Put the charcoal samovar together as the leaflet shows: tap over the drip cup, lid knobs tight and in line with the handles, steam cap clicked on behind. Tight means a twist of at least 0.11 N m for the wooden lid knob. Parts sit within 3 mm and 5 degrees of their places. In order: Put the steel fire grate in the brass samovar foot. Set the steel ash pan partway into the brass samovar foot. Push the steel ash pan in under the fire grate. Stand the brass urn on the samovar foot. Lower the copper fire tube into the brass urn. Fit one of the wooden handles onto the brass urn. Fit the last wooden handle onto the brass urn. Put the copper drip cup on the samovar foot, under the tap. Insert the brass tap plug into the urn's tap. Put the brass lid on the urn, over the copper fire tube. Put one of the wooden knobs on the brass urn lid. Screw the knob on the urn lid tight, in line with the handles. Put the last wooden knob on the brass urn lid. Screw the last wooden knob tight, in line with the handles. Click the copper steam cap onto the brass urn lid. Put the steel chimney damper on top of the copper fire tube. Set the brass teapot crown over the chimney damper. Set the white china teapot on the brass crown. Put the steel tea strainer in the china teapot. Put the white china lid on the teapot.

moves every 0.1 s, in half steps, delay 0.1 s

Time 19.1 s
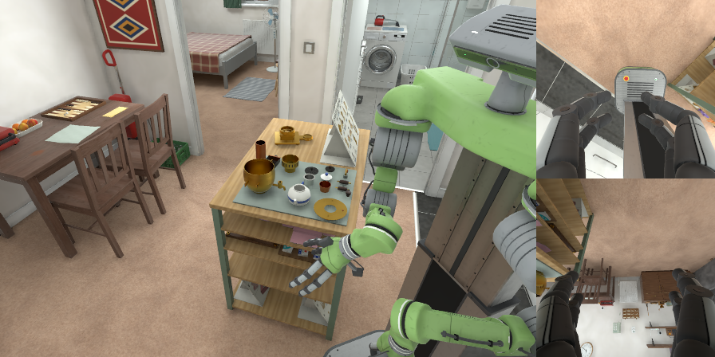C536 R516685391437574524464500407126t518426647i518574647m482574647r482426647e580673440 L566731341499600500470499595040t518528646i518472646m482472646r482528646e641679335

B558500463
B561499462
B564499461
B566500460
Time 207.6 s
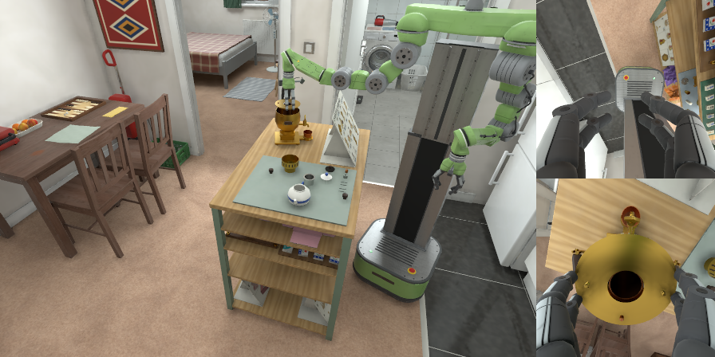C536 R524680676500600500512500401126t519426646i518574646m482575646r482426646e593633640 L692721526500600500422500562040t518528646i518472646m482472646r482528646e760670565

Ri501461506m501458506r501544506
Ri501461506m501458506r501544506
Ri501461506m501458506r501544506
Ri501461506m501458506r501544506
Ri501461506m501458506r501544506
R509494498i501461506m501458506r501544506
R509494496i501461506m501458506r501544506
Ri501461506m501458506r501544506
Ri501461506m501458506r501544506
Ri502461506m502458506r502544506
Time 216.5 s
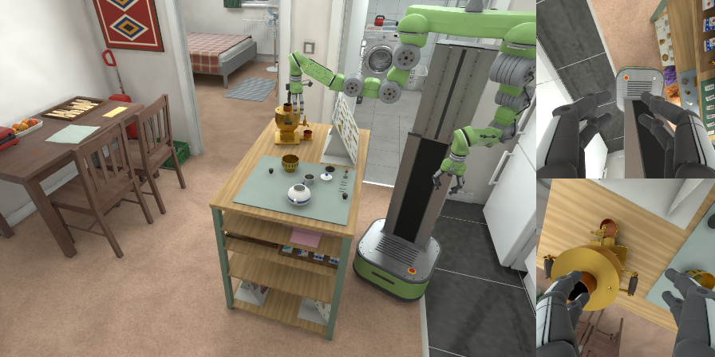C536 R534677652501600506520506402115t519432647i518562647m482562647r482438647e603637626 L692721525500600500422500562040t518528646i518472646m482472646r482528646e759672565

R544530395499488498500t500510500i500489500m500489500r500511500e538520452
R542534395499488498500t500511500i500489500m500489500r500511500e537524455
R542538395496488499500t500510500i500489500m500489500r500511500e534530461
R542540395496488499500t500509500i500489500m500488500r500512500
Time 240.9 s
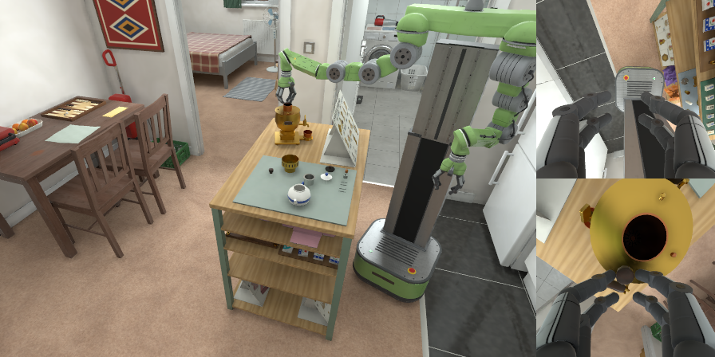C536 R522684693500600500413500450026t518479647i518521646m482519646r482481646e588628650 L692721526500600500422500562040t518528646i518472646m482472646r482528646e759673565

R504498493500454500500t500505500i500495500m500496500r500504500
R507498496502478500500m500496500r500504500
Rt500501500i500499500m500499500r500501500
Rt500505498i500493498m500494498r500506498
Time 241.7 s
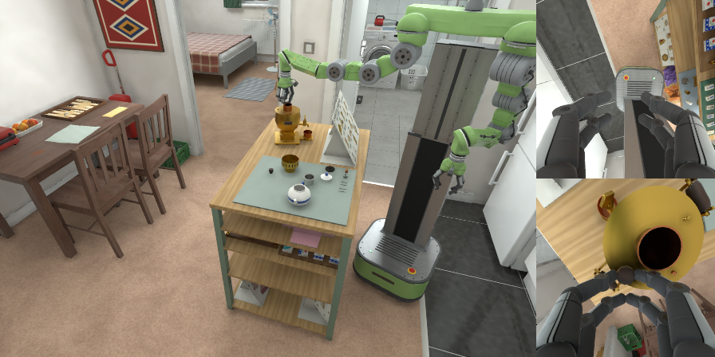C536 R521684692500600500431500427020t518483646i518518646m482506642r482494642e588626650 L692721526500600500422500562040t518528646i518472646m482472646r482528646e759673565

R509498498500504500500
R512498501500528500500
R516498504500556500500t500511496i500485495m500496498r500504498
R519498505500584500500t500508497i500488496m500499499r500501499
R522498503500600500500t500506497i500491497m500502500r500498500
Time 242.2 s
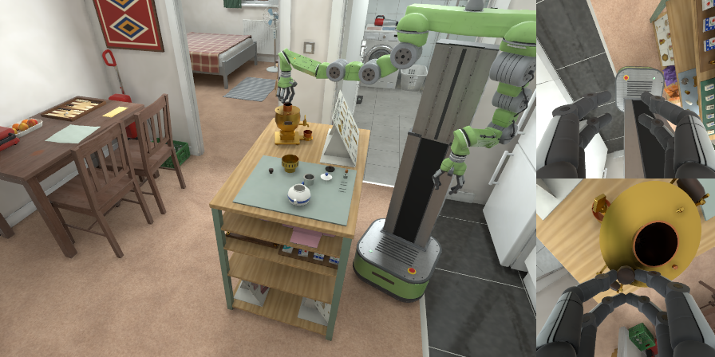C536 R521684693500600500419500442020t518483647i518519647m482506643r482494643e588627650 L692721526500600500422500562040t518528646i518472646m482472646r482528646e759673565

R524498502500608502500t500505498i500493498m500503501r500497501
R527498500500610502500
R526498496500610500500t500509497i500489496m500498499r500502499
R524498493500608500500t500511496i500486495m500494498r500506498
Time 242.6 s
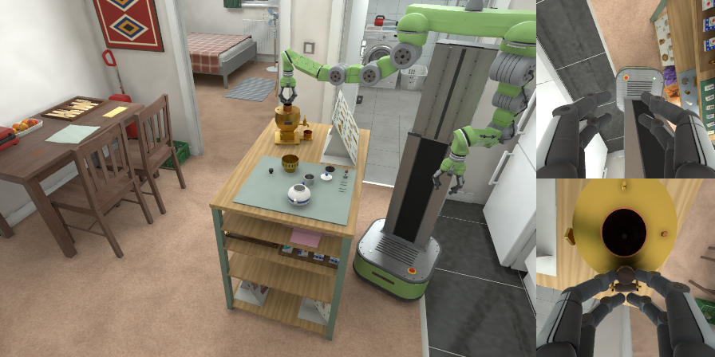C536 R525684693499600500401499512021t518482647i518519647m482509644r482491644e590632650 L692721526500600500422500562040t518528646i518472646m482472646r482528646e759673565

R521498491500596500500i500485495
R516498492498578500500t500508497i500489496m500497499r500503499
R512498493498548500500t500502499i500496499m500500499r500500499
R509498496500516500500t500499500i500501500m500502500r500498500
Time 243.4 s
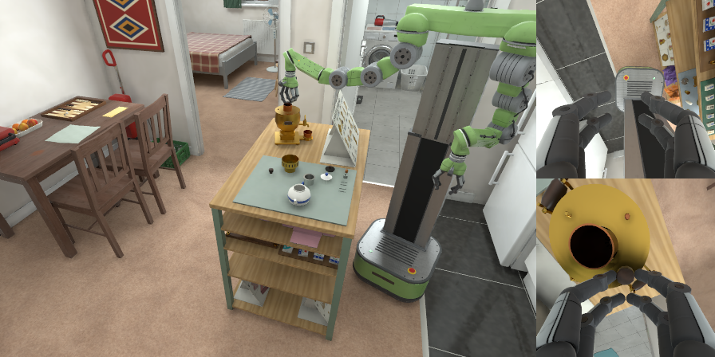C536 R527684693500600500419500559025t518480647i518521647m482509644r482491643e591635650 L692721526500600500422500562040t518528646i518472646m482472646r482528646e759673565

R491498502500392500500t500499500i500501500m500507501r500493501
R492498500500392500500m500508502r500492502
R493496496501392502500i500499500m500508503r500493503
R494496492501394502500t501500500r500495502
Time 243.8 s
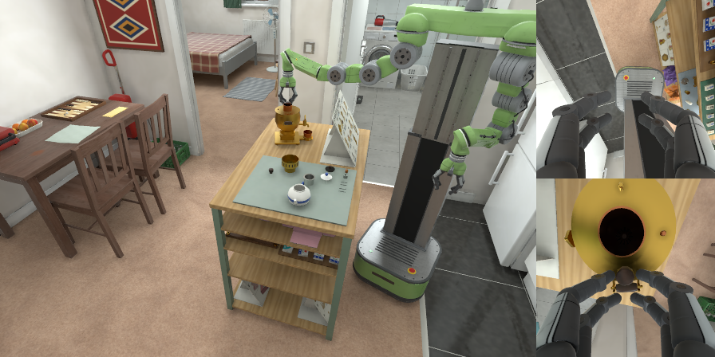C536 R523684693501600499401500487028t518478647i518522647m482517645r482483645e589629651 L692721526500600500422500562040t518528646i518472646m482472646r482528646e759673565

R496498491500406500500m500503501r500497501
R498498491500424500500t500504500i500497500m500498501r500502501
R504498493500452500500t500506500i500494500m500495501r500504501
R507498496500482502500t500503500m500496500r500504500
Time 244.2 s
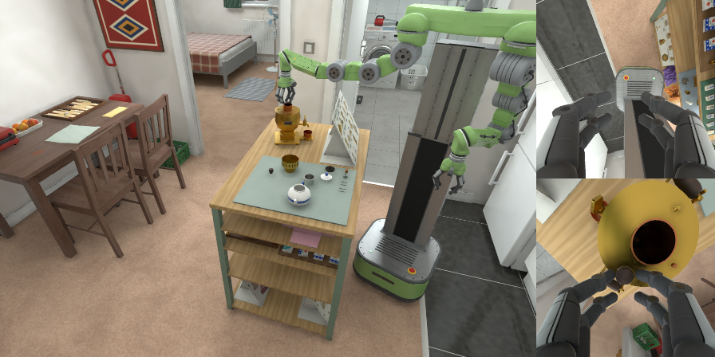C536 R521684692500600500424500435026t518479647i518521647m482520647r482480646e588627650 L692721526500600500422500562040t518528646i518472646m482472646r482528646e759673565

R511498498500522500500t500503498i500495498m500496498r500504498
R516498502500556500500t500507497i500490496m500492496r500508496
R520498503500584500500t500512495i500485493m500487494r500513494
R524498504500602500500
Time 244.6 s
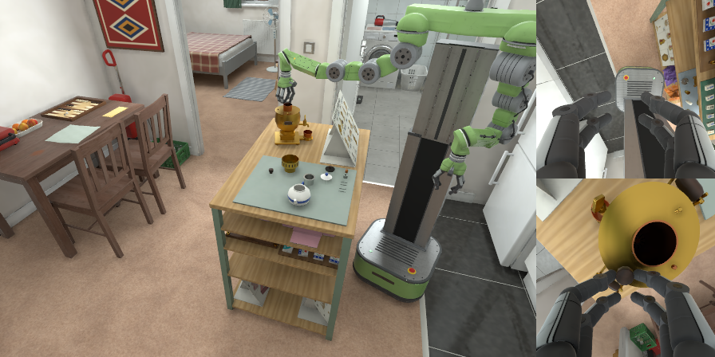C536 R522684693500600500414500449021t518481647i518518646m482512644r482488644e588628650 L692721526500600500422500562040t518528646i518472646m482472646r482528646e759673565

R524498502500610500500t500513495i500484494m500492497r500508497
R525496498500610500500
R526496494500610500500
R525498492500608500500
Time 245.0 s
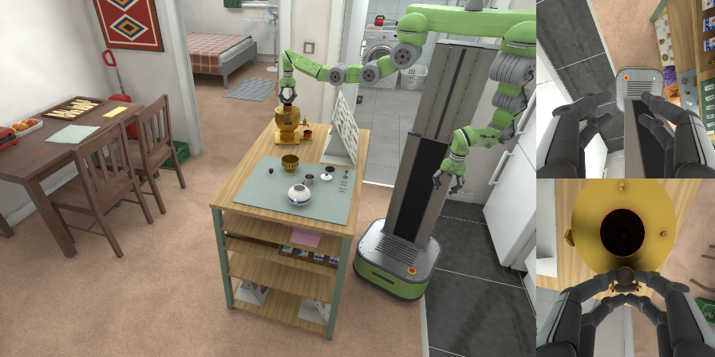C536 R524684693500600500401500514020t518482646i518518646m482506642r482494642e590632650 L692721526500600500422500562040t518528646i518472646m482472646r482528646e759673565

R519498490500594500500
R514498491500576500500t500509497i500487496m500496499r500504499
R512498493500548500500t500503499i500496499m500499500r500501500
R509498496500518500500t500499500i500501500m500501500r500499500
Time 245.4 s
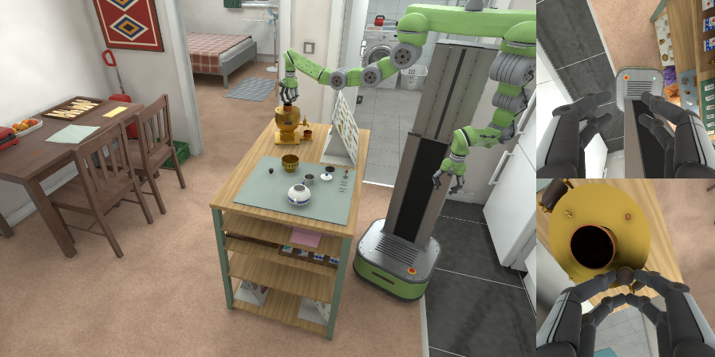C536 R527684692499600500431500572020t518482646i518518646m482506643r482494642e592637649 L692721526500600500422500562040t518528646i518472646m482472646r482528646e759673565

R506498501498478500500t500499500i500501500
R501498504498444500500t500498500i500501500m500502500r500498500
R499498506500416500500t500498500i500502500m500503500r500497500
R495498505502398500500m500502500r500498500
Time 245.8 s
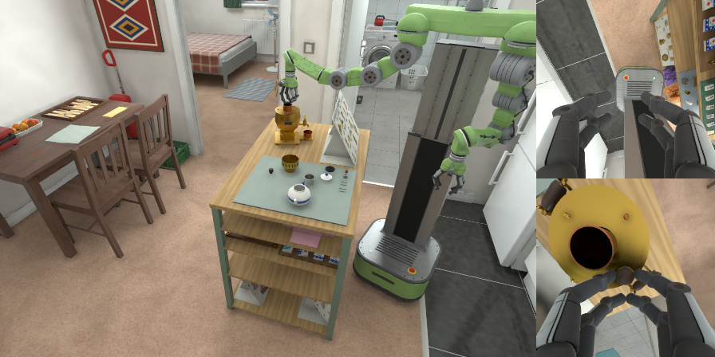C536 R527684692500600499425500566024t518480647i518520647m482508643r482492643e592636650 L692721526500600500422500562040t518528646i518472646m482472646r482528646e759673565

R491496502502392500500
R492496498500392500500m500507502r500493502
R493496496500390500500m500509503r500491503
R493498494500392502500m500509503r500491503e481458502 Le491508486
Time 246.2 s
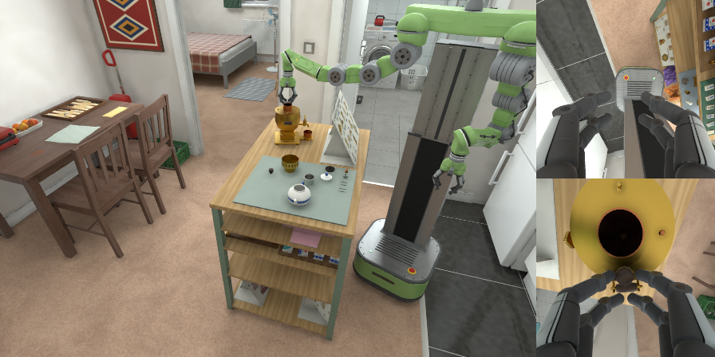C536 R524684693500600500400500498027t518478647i518521647m482511643r482489643e589631650 L692721526500600500422500562040t518528646i518472646m482472646r482528646e759673565

R496498493500404502500m500506502r500494502e481464502
R500498490500424500500t500503500i500497500m500499501r500500501
R504498493500452500500t500505500i500495500m500497501r500503501
R507498496500482500500t500505500i500495500m500496500r500504500
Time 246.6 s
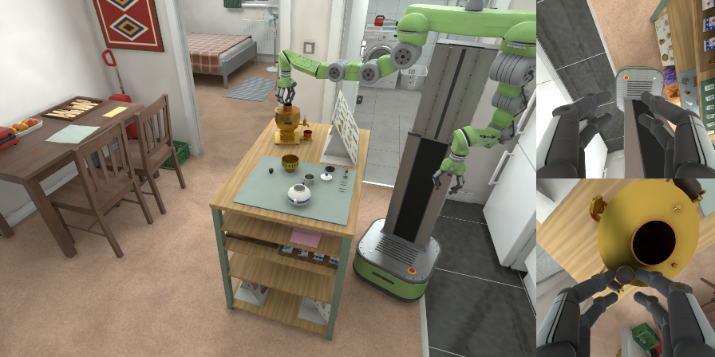C536 R521684692500600499424500435026t518479647i518521647m482519646r482480646e588627650 L692721526500600500422500562040t518528646i518472646m482472646r482528646e759673565

R511498498500522500500t500502499i500496499m500497499r500503499
R516498502502556500500t500506497i500490496m500492496r500508497
R519498505502584500500t500511495i500484493m500486494r500513494
R522498503500602500500r500512495
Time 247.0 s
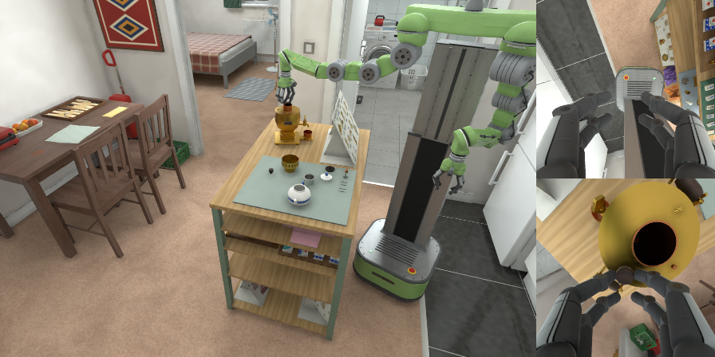C536 R521684693500600500418500443022t518481647i518518647m482514645r482486645e588627650 L692721526500600500422500562040t518528646i518472646m482472646r482528646e759673565

R524498502500610500500t500512496i500484494m500491497r500508497
R525498498500610500500m500495498
R526498494500610500500
R525498492500608500500
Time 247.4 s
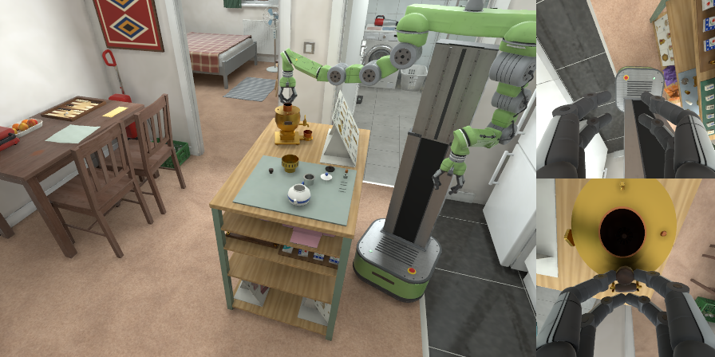C536 R524684693500600500401500514020t518482646i518517646m482506642r482493643e590632650 L692721526500600500422500562040t518528646i518472646m482472646r482528646e759673565

R521498491500594500500
R516498492500576500500t500509497i500488496m500496499r500504499
R512498493500548500500t500503499i500496499m500499500r500501500
R509498496500518500500t500499500i500501500m500501500r500499500
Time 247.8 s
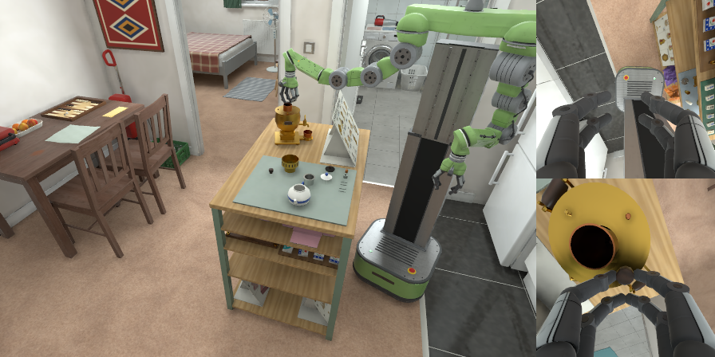C536 R527684692500600500431500572020t518482646i518518646m482506643r482493643e592637649 L692721526500600500422500562040t518528646i518472646m482472646r482528646e759673565

R504498501500478500500t500499500i500501500
R501498504500444500500t500498500i500501500m500502500r500498500
R497498505500416500500t500498500i500502500m500502500r500497500
R495498505500398500500m500502500
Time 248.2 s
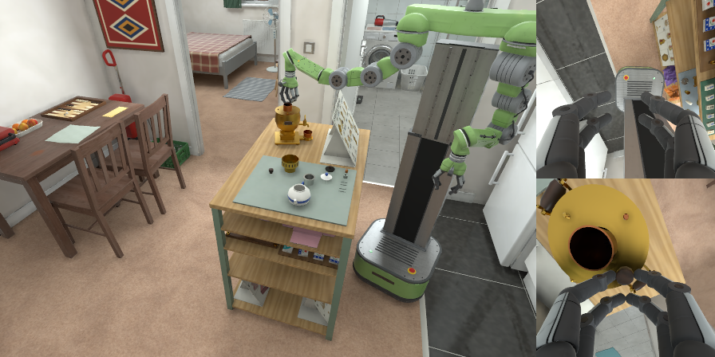C536 R527684692500600500425500566024t518480647i518519647m482507643r482492643e592636649 L692721526500600500422500562040t518528646i518472646m482472646r482528646e759673565

R491498502500390500500m500504501r500497501
R492498500500392502500t500501500m500509502r500493502
R493498496500390502500m500510503r500492503
R494498492500392500500t501500500m500508502r500493502
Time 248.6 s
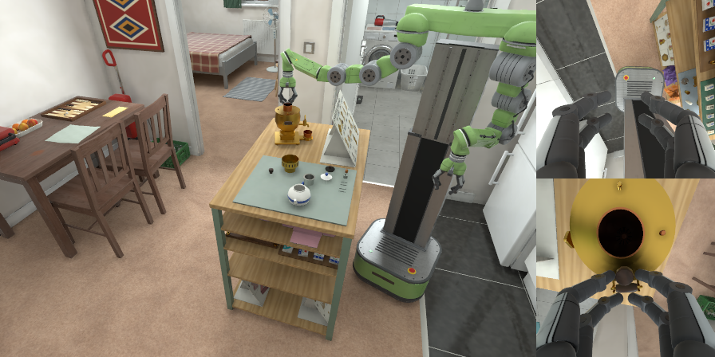C536 R524684693500600500400500497027t518478647i518521647m482512644r482487644e589631650 L692721526500600500422500562040t518528646i518472646m482472646r482528646e759673565

R496496491500406500500
R498496491500424500500t500503500i500497500m500499501r500501501e484466498 Le491508486
R503498495500452502500t500505500i500495500m500497501r500503501e488474499
R505498495500478502500t500505500i500495500
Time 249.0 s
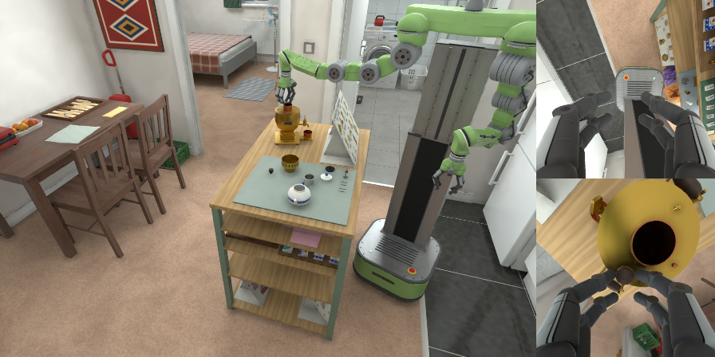C536 R521684692500600500424500436026t519479647i518521647m482519646r482481646e588627650 L692721526500600500422500562040t518528646i518472646m482472646r482528646e759673565

R509498496t500503499i500496499m500497499r500503499
Rt500507497i500489496m500492496r500509496
Rt500511495i500483493m500486494r500514494
Ri500484493m500489495
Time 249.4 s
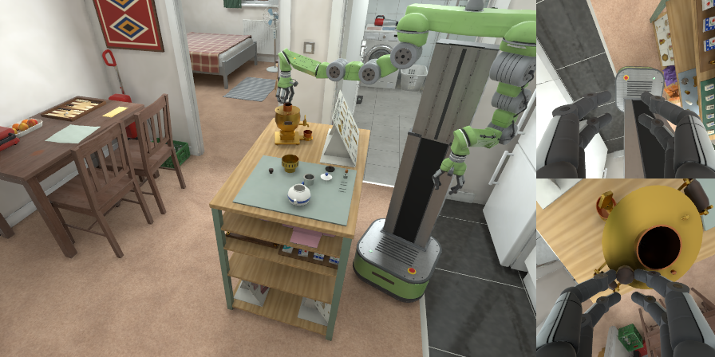C536 R521684692500600499430499428021t519482647i518518647m482512644r482489644e588626650 L692721526500600500422500562040t518528646i518472646m482472646r482528646e759673565

Rt500513495i500483493m500492497r500508497
hold
R509498498500504500500i500483494
R512498501500528500500
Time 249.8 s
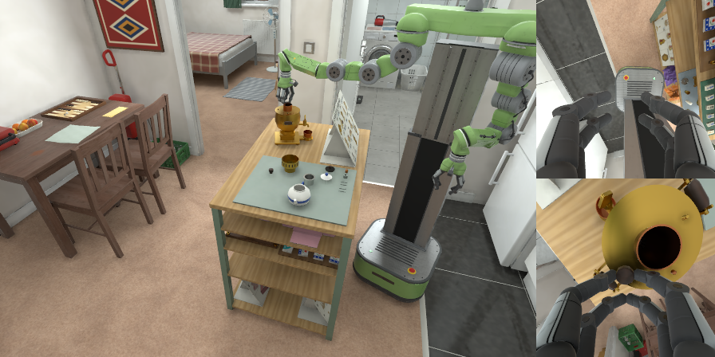C536 R521684692500600499430499429020t519482646i518517646m482507642r482494642e588626650 L692721526500600500422500562040t518528646i518472646m482472646r482528646e759673565

R516496502500556500500
R522498503500584500500
R524498504500600500500
R526498502500608500500
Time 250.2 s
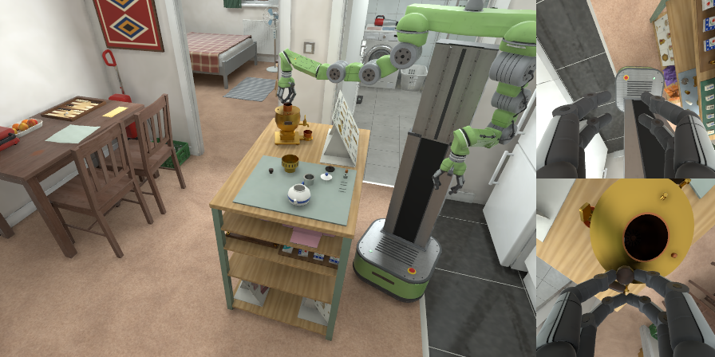C536 R523684693500600500403499475020t519482646i518517646m482507642r482494642e589629650 L692721526500600500422500562040t518528646i518472646m482472646r482528646e759673565

R527498500500610498500
R526498496500610500500
R522498493500608500500
R521498491500594500500
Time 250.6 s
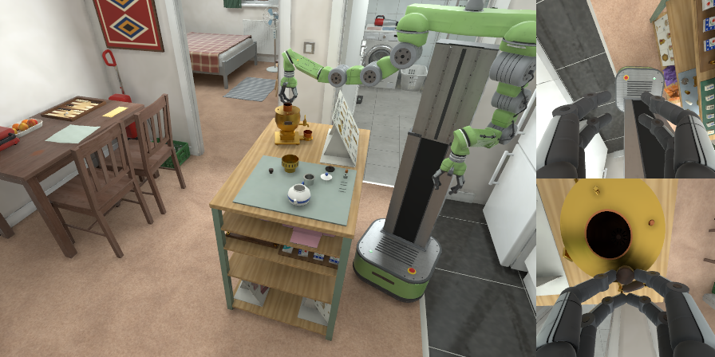C536 R526684693499600500413499550020t519482646i518518646m482507642r482494642e592635650 L692721526500600500422500562040t518528646i518472646m482472646r482528646e759673565

R517498490498576500500t500509497i500487495m500496498r500504498
R512498493498548500500t500503499i500495499m500499500r500501500
R509498496500518500500t500499500i500501500m500501500r500499500
R504498501500478500500t500499500m500501500r500499500
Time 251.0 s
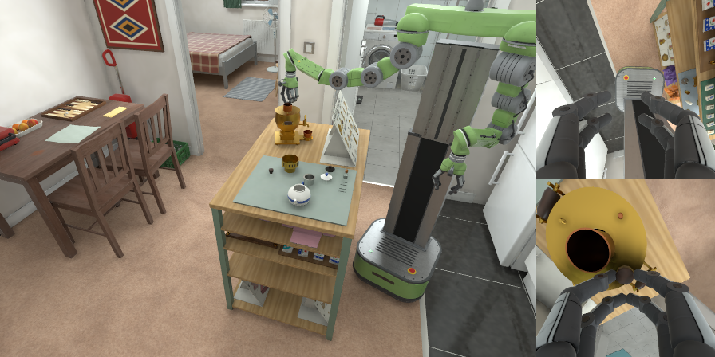C536 R528684692500600500438500578021t518481647i518518647m482507643r482494643e592637649 L692721526500600500422500562040t518528646i518472646m482472646r482528646e759673565

R501498502500444500500t500499500i500502500m500502500r500498500
R497498505500416500500t500498500i500502500m500503500r500497500
R493498504500400500500i500502500
R491498502500392500500m500503500r500497500
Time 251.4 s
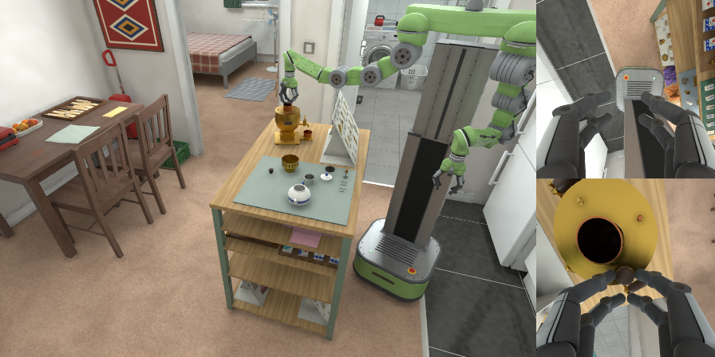C536 R526685693500600500410500544026t518479647i518521647m482510643r482491643e591635650 L692721526500600500422500562040t518528646i518472646m482472646r482528646e759673565

R492498498500390500500t500501500m500507502r500492502
R493498496500390502500t500501500m500508503r500491503
R493496494501392502500m500508503r500492503
R494496492501404502500r500495502
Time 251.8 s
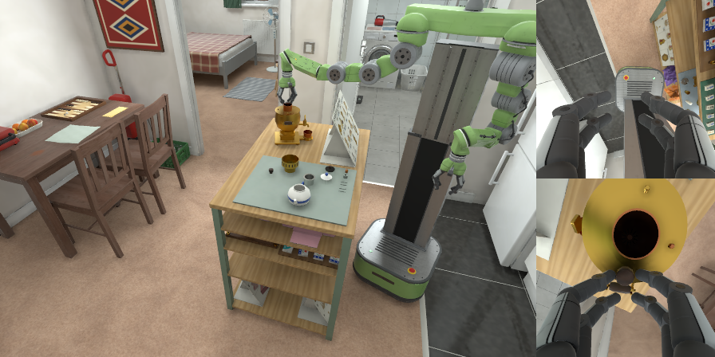C536 R523685693500600499405500469027t518479647i518522647m482517645r482483645e589629651 L692721526500600500422500562040t518528646i518472646m482472646r482528646e759673565

R498498489500424500500t500503500i500497500m500500501r500501501
R504498493500454500500t500505500i500494500m500497501r500504501
R507498496t500501500r500504500
R511498498500520500500t500503499i500496499m500497499r500503499
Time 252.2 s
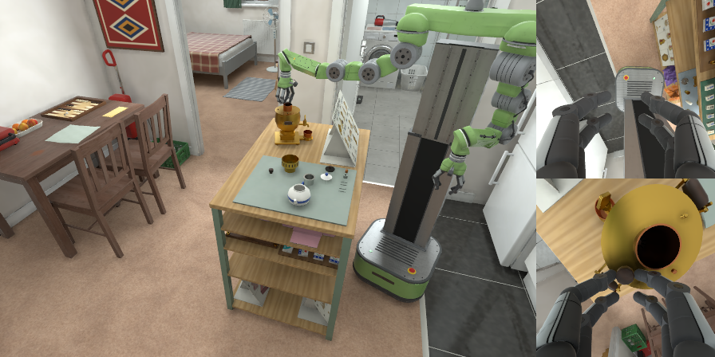C536 R521684692500600500429500430023t519481647i518519647m482518647r482483647e588627650 L692721526500600500422500562040t518528646i518472646m482472646r482528646e759673565

R516498502500556500500t500507497i500490496m500492497r500508497
R519498505500586500500t500512495i500485493m500487494r500513494
R524500504500602500500t500513495i500485493m500488495r500512494
R525498500500608500500t500514496i500484494m500491497r500509497
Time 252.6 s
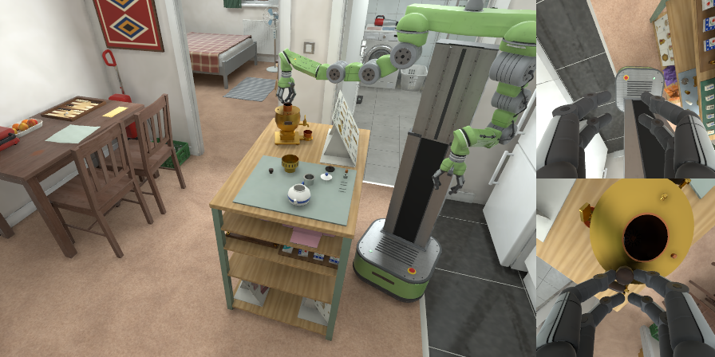C536 R523685693500600500403500475020t518482646i518517646m482507642r482494642e589630650 L692721526500600500422500562040t518528646i518472646m482472646r482528646e759673565

R525498498500608500500m500495498r500505498
R524498493500610500500
R523498491500608500500t500512495m500496498
R519500490500596500500t500510496i500485495m500498499r500503499
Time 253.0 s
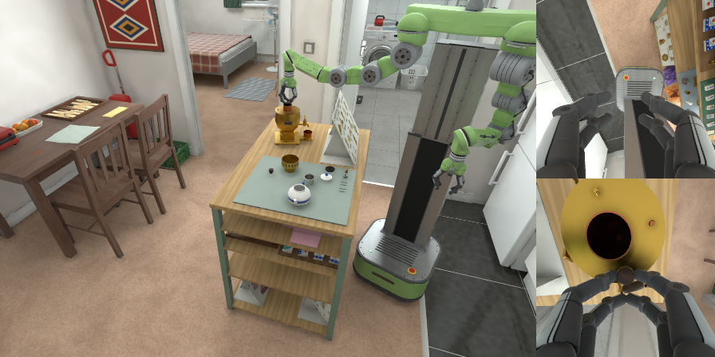C536 R526684693500600500409500541020t518483647i518518647m482507642r482494642e591634650 L692721526500600500422500562040t518528646i518472646m482472646r482528646e759673565

R516498492500578500500t500507498i500489497m500499500r500501500
R512498493500548500500t500503499i500496499m500499500
R509500496500516500500t500499500i500501500m500500499r500500499
R504500501498478500500i500501500m500501500r500499500
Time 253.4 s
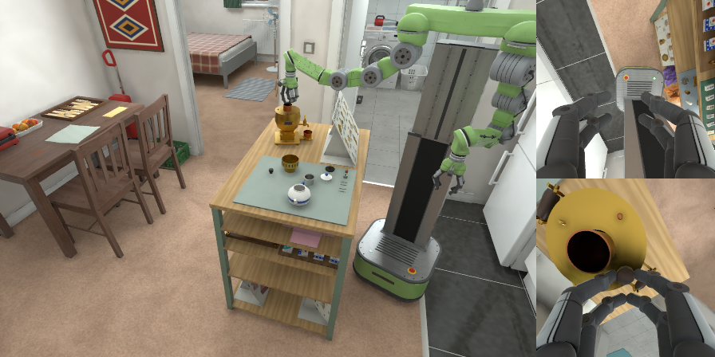C536 R527684691500600500437500578022t518481647i518519647m482508643r482494643e592638649 L692721526500600500422500562040t518528646i518472646m482472646r482528646e759673565

R501498504500446500500t500498500i500502500m500502500r500498500
R499498506500416500500t500498500i500502500m500502500r500497500
R495498505500398500500t500497500i500503500m500503500r500496500
R491496504500390500500t500498500i500502500m500504501
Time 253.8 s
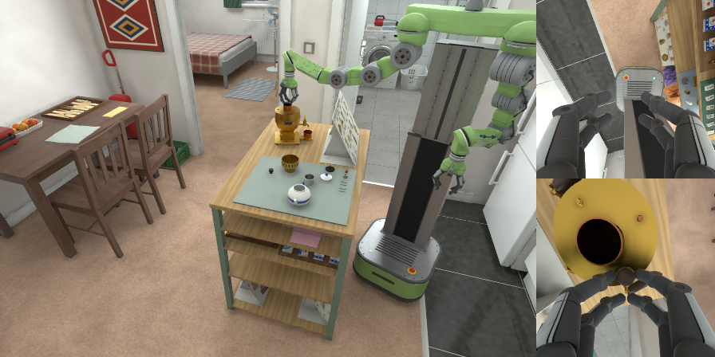C536 R525685693500600500407500536028t518479647i518522647m482510643r482491643e591634650 L692721526500600500422500562040t518528646i518472646m482472646r482528646e759673565

R492496500500390502500t500499500i500500499m500507502r500493502
R493496496500390502500t500501500m500508503r500492503e482460500
R494498492501392502500i500499500m500507503r500492503e482460498
R496498491502406500500r500494502e482468500
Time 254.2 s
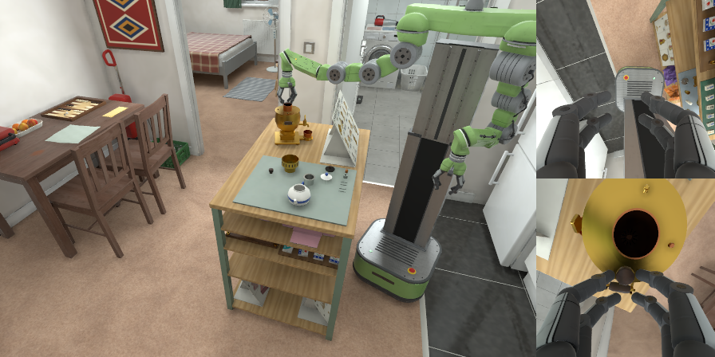C536 R522684693500600499405500468028t518478647i518522646m482517645r482484645e589630651 L692721526500600500422500562040t518528646i518472646m482472646r482528646e759673565

R500500492500424500500t500504499i500498500m500499501r500500501e484480500
R501496494500452500500t500506500i500495500m500496500r500503501e485482503
R507498496500482500500i500495500
R513498499500522500500t500501500i500499500m500499500r500501500
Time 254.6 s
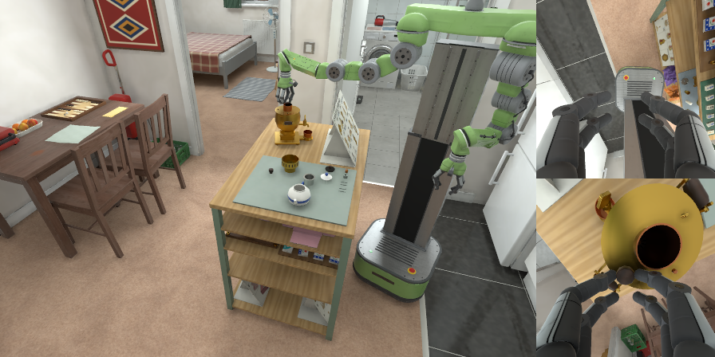C536 R521684692500600500429500429023t518481647i518520647m482517647r482483647e587626650 L692721526500600500422500562040t518528646i518472646m482472646r482528646e759673565

R516498502500556500500t500505497i500493497m500494497r500506497
R520498503500584500500t500510495i500487494m500488495r500511495
R522498501500602500500t500511495i500484494m500487495r500513495
R525498500502610500500t500512495m500491496
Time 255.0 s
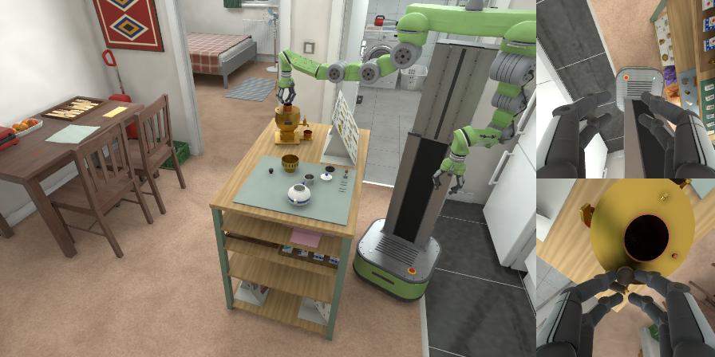C536 R522685693500600499406500465021t518482646i518518646m482508643r482491643e588628650 L692721526500600500422500562040t518528646i518472646m482472646r482528646e759673565

R525496498500610500500i500484495m500494498r500506498
R524496495500610500500t501512496i500484494
R522498493500608500500
R521498491500596500500
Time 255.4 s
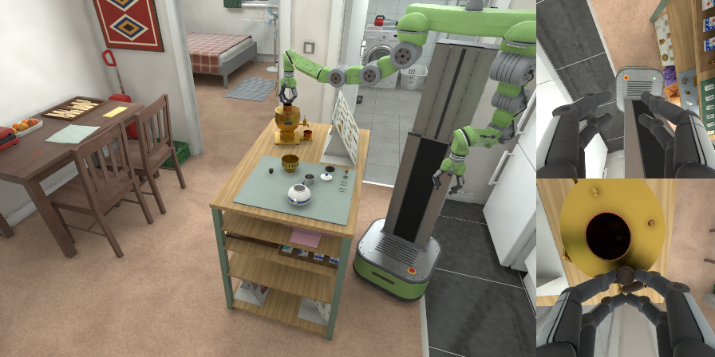C536 R526685693500600500413500550020t518482646i518518646m482506643r482493643e591635650 L692721526500600500422500562040t518528646i518472646m482472646r482528646e759673565

R517498490500576500500t500509497i500488496m500496498r500504498
R512498493500546500500t500503499i500496499m500499500r500501500
Rt500499500i500501500m500501500r500499500
R506498499500478500500t500499500i500501500m500501500r500499500
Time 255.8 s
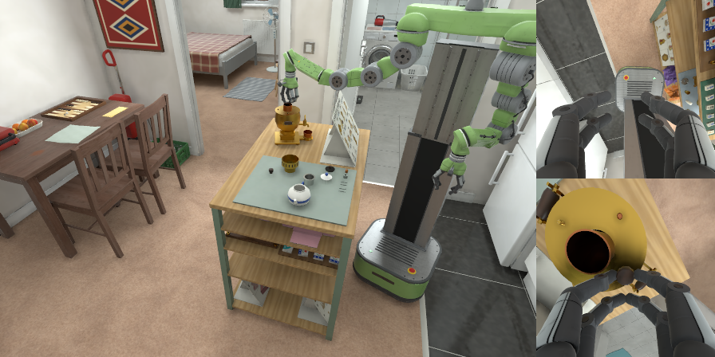C536 R527685692500600500438500578022t518481647i518519647m482506643r482492643e592637649 L692721526500600500422500562040t518528646i518472646m482472646r482528646e759673565

R501498504500444500500t500498500i500502500m500502500r500498500
R497498505500416500500t500497500i500502500m500503500r500498500
R495498505500400500500r500497500
R493496502500392500500t500499500m500507501r500493501
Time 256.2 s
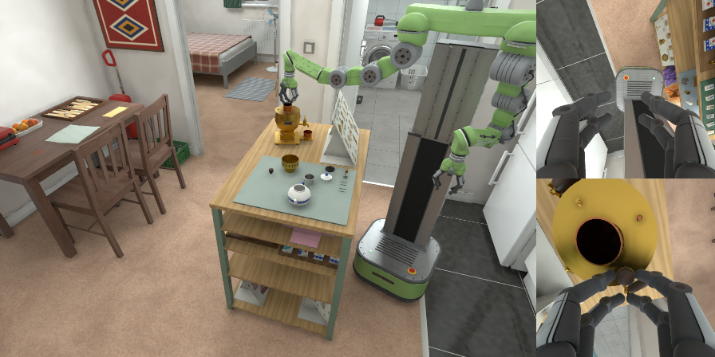C536 R526685693500600500411500545027t518479647i518521647m482509643r482491643e591635650 L692721526500600500422500562040t518528646i518472646m482472646r482528646e759673565

R492496500500390500500i500499500m500509503r500492503
R490496498500390502500i500499500m500509503r500492503
R493498494500392502500m500507502r500494502
R496498491500404500500e482464498
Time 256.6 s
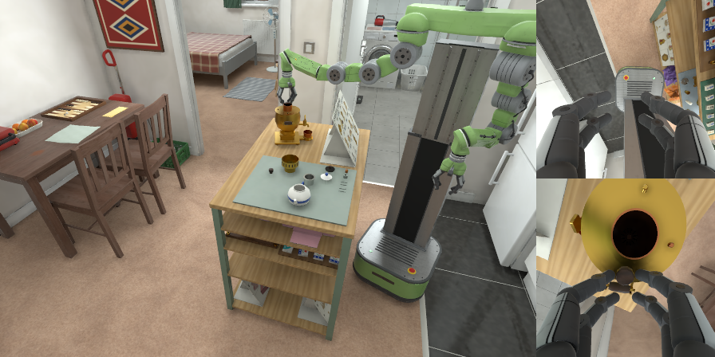C536 R522685693500600499405500469027t518478647i518521647m482518646r482482646e589630650 L692721526500600500422500562040t518528646i518472646m482472646r482528646e759673565

R500498490500422500500t500503500i500497500m500498501r500502501e484468496
R504498493500452500500t500506500i500495500r500504501e485478501
R507498496500478500500i500495500m500496500r500504500e489488502
Rt500503498i500495498m500496498r500504498
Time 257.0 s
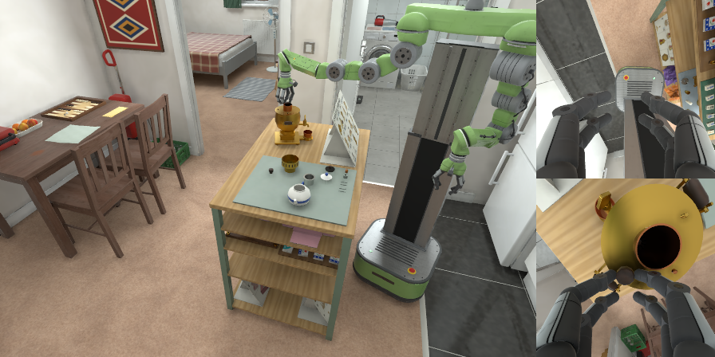C536 R521685692500600499430500429023t518481647i518519647m482518647r482483647e588626650 L692721526500600500422500562040t518528646i518472646m482472646r482528646e759673565

Rt500507496i500488495m500491496r500509495
Rt500511495i500483493m500486494r500514494
hold
Rt500512496i500484494
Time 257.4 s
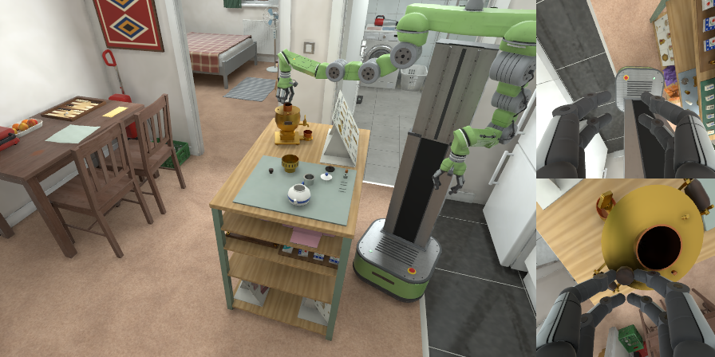C536 R521685692500600499430500428020t519482646i518518646m482507642r482494642e587626650 L692721526500600500422500562040t518528646i518472646m482472646r482528646e759673565

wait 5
R509496498
hold
hold
hold
